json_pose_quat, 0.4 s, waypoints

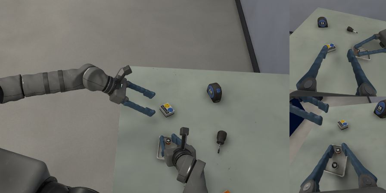R 531 -326 31, 72 41 -56, 50 -87 0, 29. L 627 -223 93, 24 -82 -52, -96 -27 0, 72. Camera -141 -397 1047, 63 16 -76, 30 -95 4
{"right": {"position": [0.531, -0.326, 0.031], "rotation": [0.120, -0.854, -0.228, -0.452], "gripper": 0.029}, "left": {"position": [0.627, -0.223, 0.093], "rotation": [0.296, 0.695, -0.524, 0.393], "gripper": 0.072}}

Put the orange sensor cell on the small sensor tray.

{"right": {"position": [0.523, -0.331, 0.053], "rotation": [0.119, -0.854, -0.228, -0.452]}}
